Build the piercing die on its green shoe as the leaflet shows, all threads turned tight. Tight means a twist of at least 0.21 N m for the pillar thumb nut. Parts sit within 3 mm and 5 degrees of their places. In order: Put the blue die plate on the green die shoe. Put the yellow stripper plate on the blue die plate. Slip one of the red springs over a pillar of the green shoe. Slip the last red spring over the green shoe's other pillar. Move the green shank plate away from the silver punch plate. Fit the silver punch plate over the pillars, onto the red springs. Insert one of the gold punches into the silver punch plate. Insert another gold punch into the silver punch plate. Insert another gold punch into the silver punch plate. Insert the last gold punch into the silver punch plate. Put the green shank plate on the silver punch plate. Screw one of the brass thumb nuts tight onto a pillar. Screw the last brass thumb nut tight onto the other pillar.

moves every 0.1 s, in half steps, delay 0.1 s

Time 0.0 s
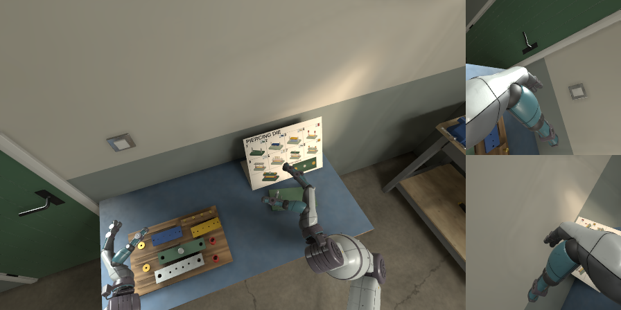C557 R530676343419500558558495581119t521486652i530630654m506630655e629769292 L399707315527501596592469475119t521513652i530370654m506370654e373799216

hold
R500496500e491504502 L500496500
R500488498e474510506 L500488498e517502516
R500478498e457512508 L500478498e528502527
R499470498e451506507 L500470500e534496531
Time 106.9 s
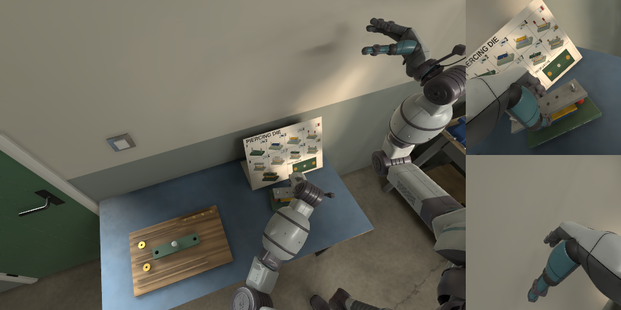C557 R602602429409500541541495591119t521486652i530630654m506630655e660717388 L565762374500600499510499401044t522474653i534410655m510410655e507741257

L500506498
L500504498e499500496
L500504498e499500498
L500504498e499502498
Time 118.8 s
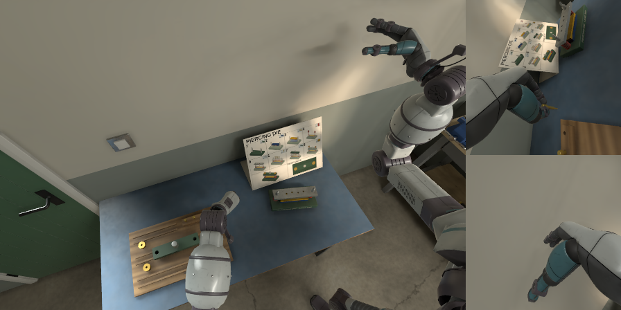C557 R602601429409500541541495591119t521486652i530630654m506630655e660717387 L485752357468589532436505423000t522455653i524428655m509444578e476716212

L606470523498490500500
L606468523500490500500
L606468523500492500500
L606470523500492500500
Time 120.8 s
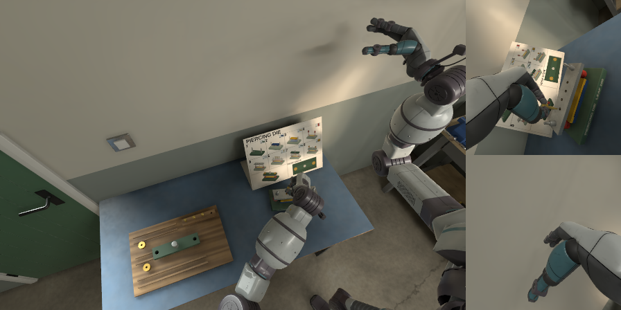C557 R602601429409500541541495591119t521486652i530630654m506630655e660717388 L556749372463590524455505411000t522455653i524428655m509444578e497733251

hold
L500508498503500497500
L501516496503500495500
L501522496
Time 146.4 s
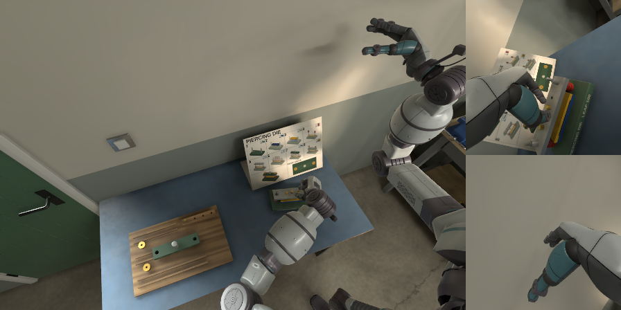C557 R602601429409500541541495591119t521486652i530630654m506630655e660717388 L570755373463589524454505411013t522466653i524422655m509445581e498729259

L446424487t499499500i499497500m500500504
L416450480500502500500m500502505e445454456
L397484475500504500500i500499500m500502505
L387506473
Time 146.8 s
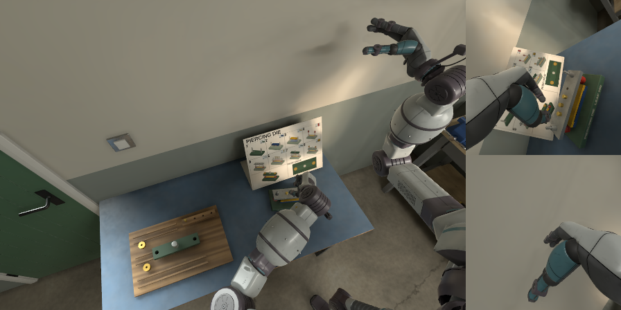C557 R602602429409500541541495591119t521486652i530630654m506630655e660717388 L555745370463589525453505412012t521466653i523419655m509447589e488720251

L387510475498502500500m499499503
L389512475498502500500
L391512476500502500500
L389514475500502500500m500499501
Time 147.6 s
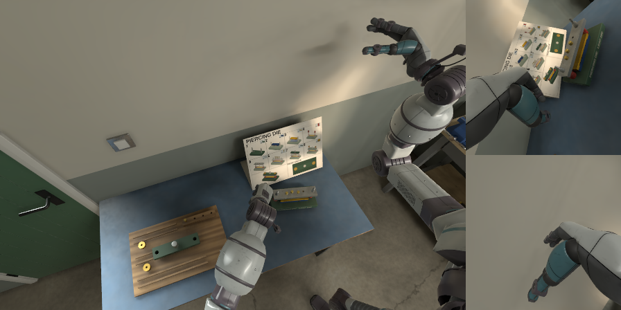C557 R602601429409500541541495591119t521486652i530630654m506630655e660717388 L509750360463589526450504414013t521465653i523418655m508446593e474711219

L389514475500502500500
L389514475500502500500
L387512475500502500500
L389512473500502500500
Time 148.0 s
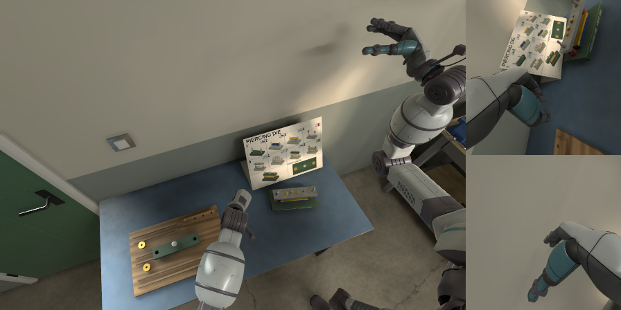C557 R602601429409500541541495591119t521486652i530630654m506630655e660717388 L486753355464590526448504414013t521465653i523418655m508446593e472706209

L389512473500502500500
L389514475500502500500
L389514475500502500500e495482478
L389514475500504500500
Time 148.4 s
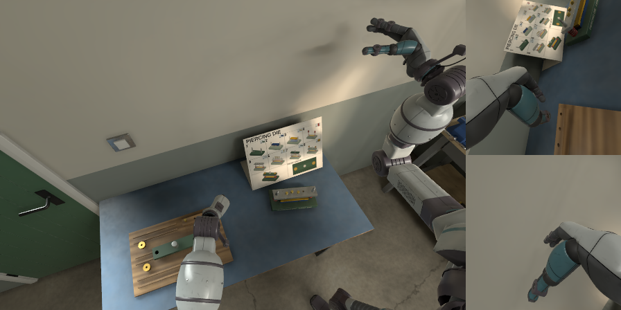C557 R602601429409500541541495591119t521486652i530630654m506630655e660717388 L464755350465590527447505415013t521465653i523418655m508446593e470703202

L389512473
L389516473500502502500
L395516475
L420520481
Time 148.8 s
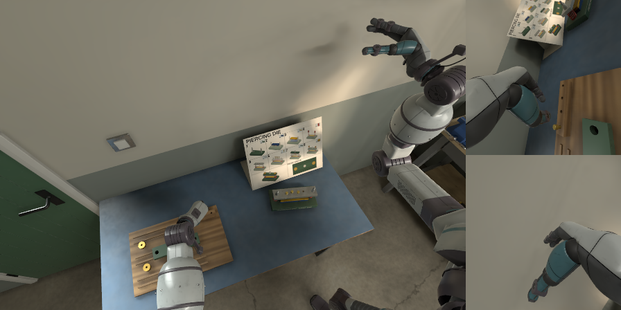C557 R602601429409500541541495591119t521486652i530630654m506630655e660717388 L441758344465590528445504417013t521465653i523418655m508446593e470703201

L451524488500500500500
L480518497
L494508501
hold
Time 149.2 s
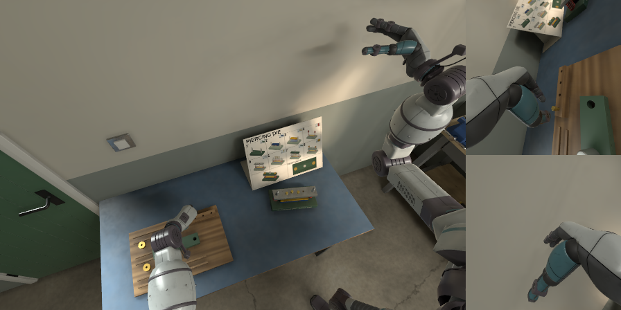C557 R602601429409500541541495591119t521486652i530630654m506630655e660717388 L435762343466590528445505417013t521465653i523418655m508446593e471704202

hold
hold
hold
L500514500
L500526500501500502500e500504498
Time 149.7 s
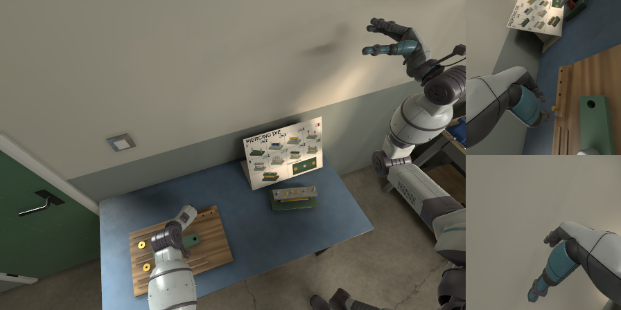C557 R602601429409500541541495591119t521486652i530630654m506630655e660717387 L435762343465590528445504417013t521465653i523418655m508446593e471704202

L500532500
L498526500
L500524500
L500524498
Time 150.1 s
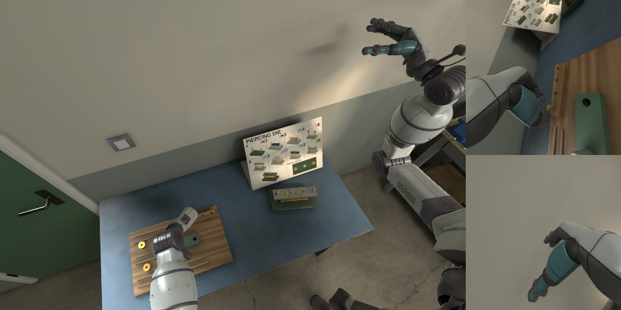C557 R602601429409500541541495591119t521486652i530630654m506630655e660717388 L434768343464589528445504417013t521465653i523418655m508446593e472706202

L500514500
hold
hold
Lt500498500i500502500
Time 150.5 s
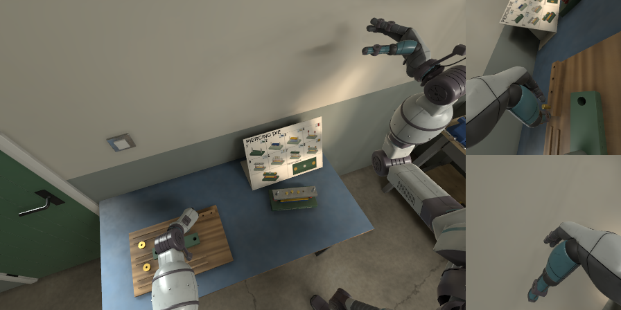C557 R602601429409500541541495591119t521486652i530630654m506630654e660717388 L434770343464589528445504417013t521465653i523419655m508446593e472707203

Lt500495500i500505500
hold
Lt500496500i501505500
Lt500496500i501505500
Lt500496500i501505500
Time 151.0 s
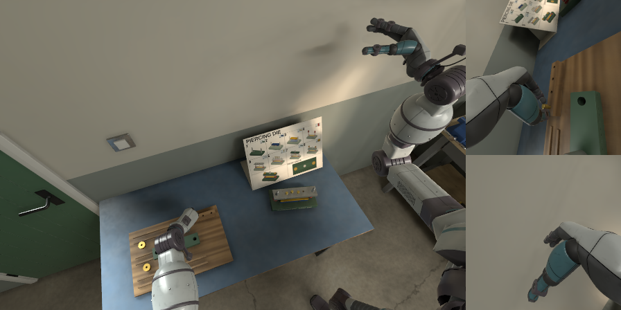C557 R602601429409500541541495591119t521486652i530630654m506630655e660717388 L434770343464589528445504417004t521460653i524425655m508446593e472707203

Lt500496500i500505500
Lt500496500i500505500
Lt500498499i500503499
Lt500495498i501506497m500500497
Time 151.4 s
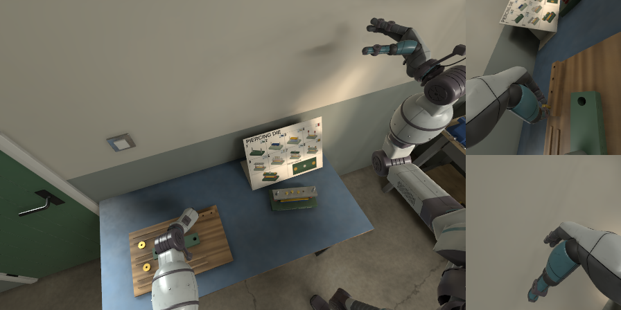C557 R602601429409500541541495591119t521486652i530630654m506630655e660717388 L434770343464589528445504417001t521458654i524428656m508446593e472707203

Lt501491497i502509496m500501496
hold
Lm500500496
Li501508498m500500496
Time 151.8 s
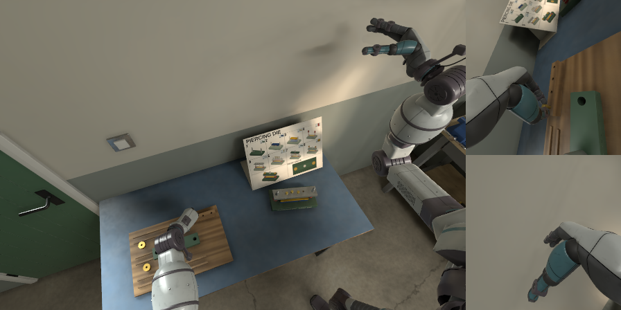C557 R602601429409500541541495591119t521486652i530630654m506630655e660717388 L434770343464589528445504417000t521457653i525429654m508446588e472707203

Lm500500496
Lm500500496
hold
L500496500m500500496
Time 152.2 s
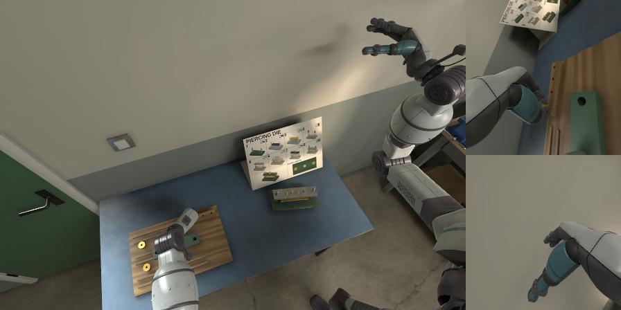C557 R602601429409500541541495591119t521486652i530630654m506630655e660717388 L434770343464589528445504417000t521457653i525429655m509446583e472707203

L500474500
L504450501m500499497
L523436506
L553440511500498500500
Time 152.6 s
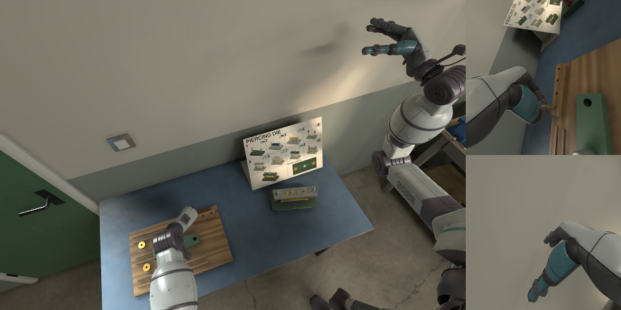C557 R602601429409500541541495591119t521486652i530630654m506630655e660717388 L436762343464589528445504417000t521457653i525429655m509445580e471704201

L582456518500496500500m500499499e494478490
L601470524500494500500e495484497
L611478527500494500500
L613484527500494498500
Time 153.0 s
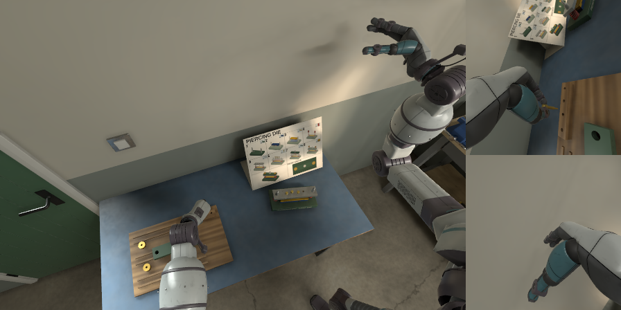C557 R602602429409500541541495591119t521486652i530630654m506630655e660717388 L455755347463589527448504415000t521457653i525429655m509444579e470701201

L611478527500494498500
L611478527500494498500
L611480525500494500500
L613480527500496500500
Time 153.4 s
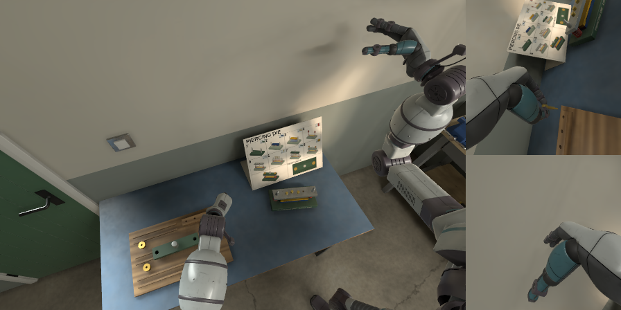C557 R602601429409500541541495591119t521486652i530630654m506630655e660717388 L477750353462589526452505412000t521457653i525429655m509444579e471704205

L613480527498494500500e507514547
L611480527499494498500e508514553
L611478527500494498500e511518556
L611482525500494500500e514524563
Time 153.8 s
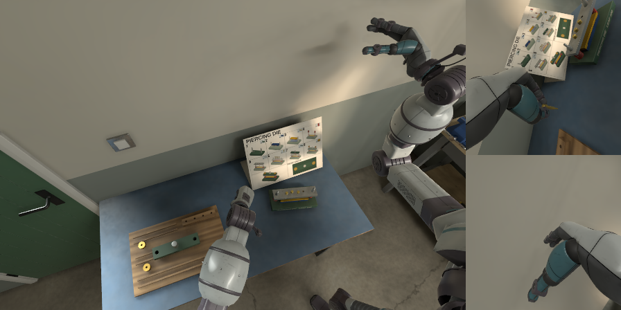C557 R602602429409500541541495591119t521486652i530630654m506630655e660717388 L500746358461589524456505410000t521457653i525429655m509444579e473707216

L611478527500494500500e518522570
L611478527500494500500e521520577
L613478527500494500500e526518580
L613480525500494500500e529518585
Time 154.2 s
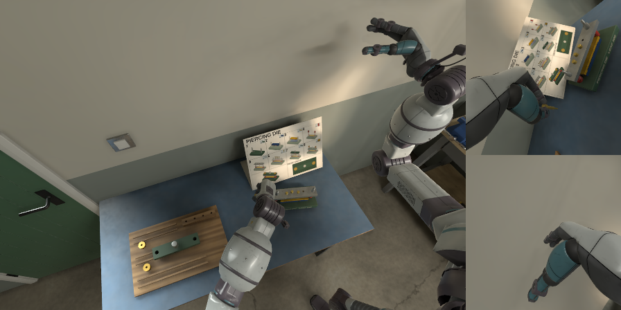C557 R602601429409500541541495591119t521486652i530630654m506630655e660717388 L523742363460589522460505408000t521457653i525429655m509444579e477712231

L611478527500494500500
L611482525498494500500
L613480527500494500500
L613478527500494500500
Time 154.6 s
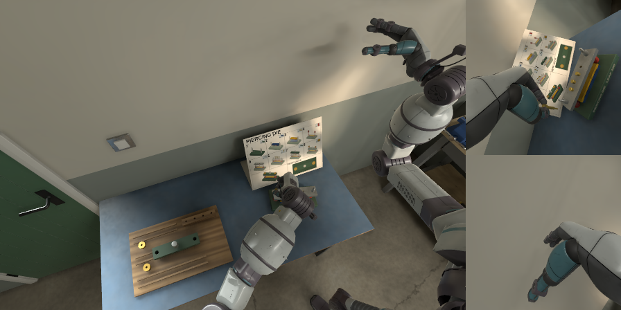C557 R602601429409500541541495591119t521486652i530630654m506630655e660717388 L546738368460589520465505407000t521457653i525429655m509444579e485715250

L613480525500494500500e555506597
L609484524500494500500e557502596
L600502522500494500500e557508579
L582520520500494500500
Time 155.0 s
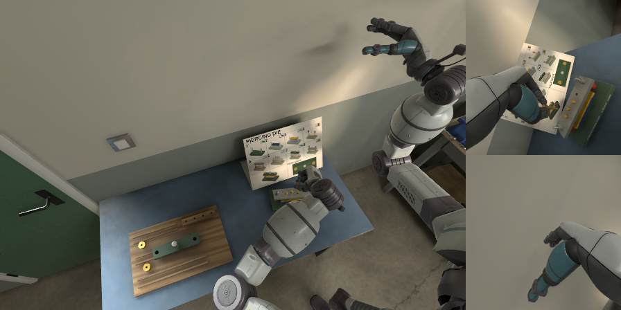C557 R602602429409500541541495591119t521486652i530630654m506630655e660717388 L568735373459589518469505405000t521457653i525429655m509444579e496717268

L558542514
L539560509
L518564502
L506550501
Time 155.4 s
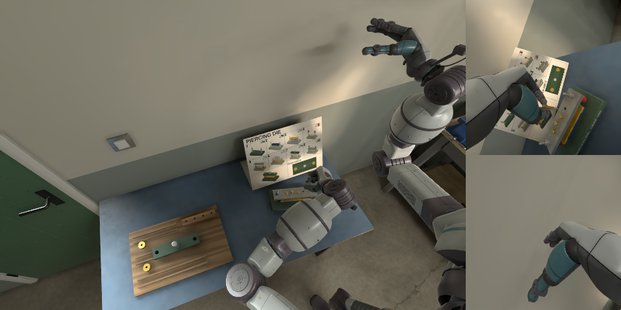C557 R602601429409500541541495591119t521486652i530630654m506630655e660717388 L577746375458589517471505405000t521457653i525429655m509444579e504723272

L500532498
L500514500
Lt503491497
hold
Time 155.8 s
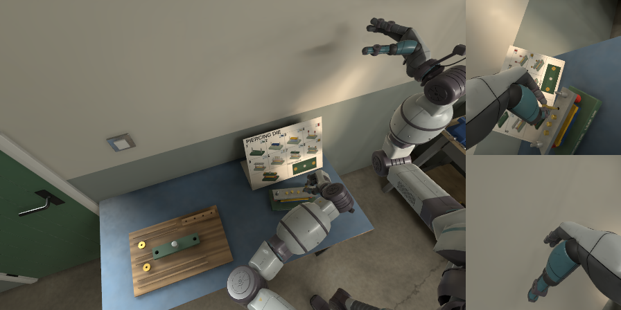C557 R602601429409500541541495591119t521486652i530630654m506630655e660717388 L577750375458589518470505405000t521457653i525429655m509444579e504725271

hold
hold
L500506502
L499514506502500499500t501492498
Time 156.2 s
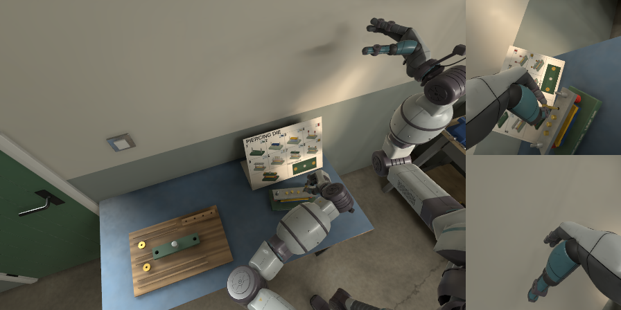C557 R602601429409500541541495591119t521486652i530630654m506630655e660717388 L577750375459589518470505405000t522457653i524429655m509444579e504725270

L499520504e498506493
L500522502
L500524500
L500528500
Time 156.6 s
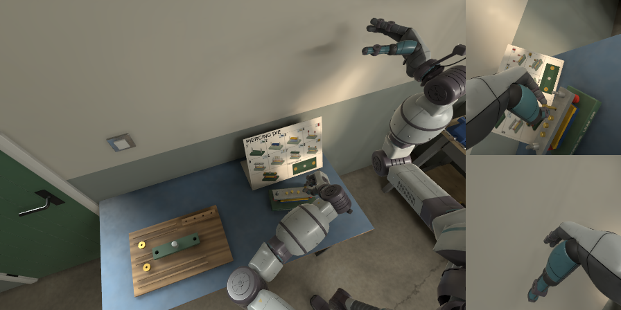C557 R602601429409500541541495591119t521486652i530630654m506630655e660717388 L577755376459589518470506405000t522457653i524429655m509444579e504727269

L500530500
L500528500
L500518498
hold
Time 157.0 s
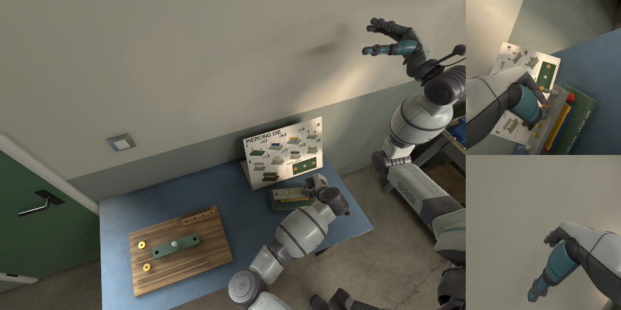C557 R602601429409500541541495591119t521486652i530630654m506630655e660717388 L577760376459589518470506405000t522457653i524429655m509444579e505730267

L500500500
hold
Lt501494499i501506498
Lt500498499i500502499
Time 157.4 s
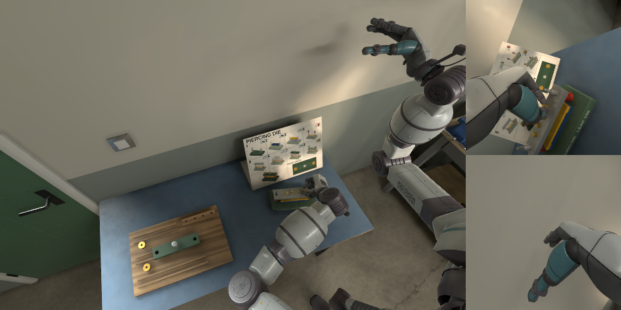C557 R602601429409500541541495591119t521486652i530630654m506630655e660717388 L577760376459589518470506405000t522457653i524429655m509444579e505730267

Lt500501500i500499500
hold
Lt500501500i500499500
Li500499500
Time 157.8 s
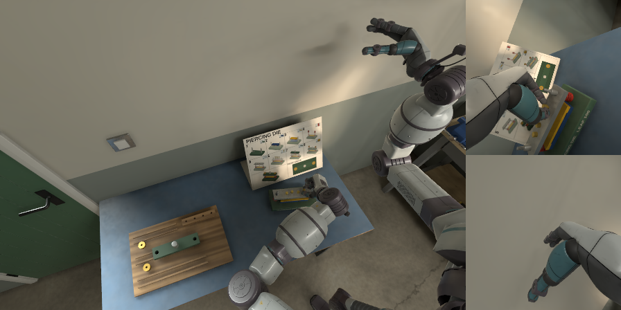C557 R602601429409500541541495591119t521486652i530630654m506630654e660717388 L577760376459589518470506405003t521458653i524427655m509444579e505730267

Lt501503500i500497500
Lt501505500i500496500
Lt501506500
hold
